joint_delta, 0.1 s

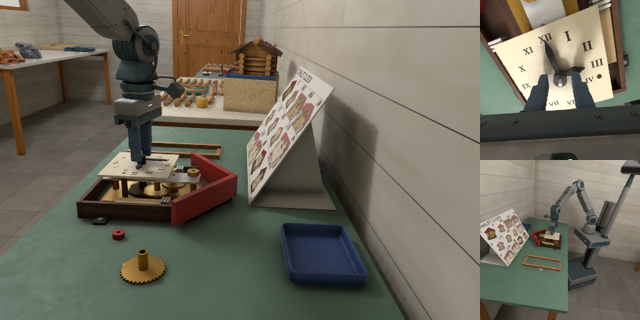R joints 25 35 43 107 -30 51 -107, 542 66 923, 0 1 -100, -64 -77 0, 31. Torso joints 497. Base. Camera 414 -680 1186, 41 84 -35, 91 -42 5

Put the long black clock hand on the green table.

R500501500499500501499469 B500500500
